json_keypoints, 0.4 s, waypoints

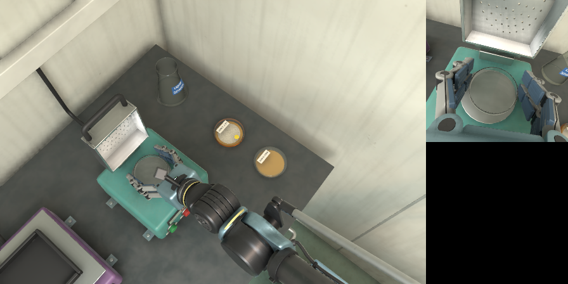R 836 -25 967, 87 0 -50, 0 -100 1, 86. Camera 479 141 1884, 27 -32 -91, -77 -64 -1
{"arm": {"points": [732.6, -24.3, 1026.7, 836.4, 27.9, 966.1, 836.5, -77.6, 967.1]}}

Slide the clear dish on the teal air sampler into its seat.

{"arm": {"points": [731.7, -23.5, 1025.1, 835.4, 40.0, 964.4, 835.7, -87.6, 965.6]}}
